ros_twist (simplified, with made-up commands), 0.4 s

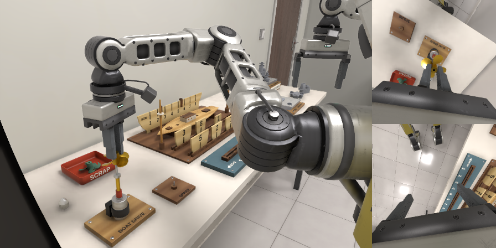R 403 17 1094, 0 0 -100, 0 100 0, 110. L 128 523 991, 0 0 -100, -95 30 0, 15. Base. Camera -372 328 1265, 92 7 -38, 9 -100 1

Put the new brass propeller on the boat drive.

right_twist: {linear: {x: 0.000, y: 0.000, z: 0.000}, angular: {x: 0.00, y: 0.00, z: 0.00}}
right_gripper: {position: 0.110}
left_twist: {linear: {x: 0.000, y: 0.000, z: -0.011}, angular: {x: 0.00, y: 0.00, z: 0.00}}
left_gripper: {position: 0.007}
cmd_vel: {linear: {x: 0.000, y: 0.000}, angular: {z: 0.000}}
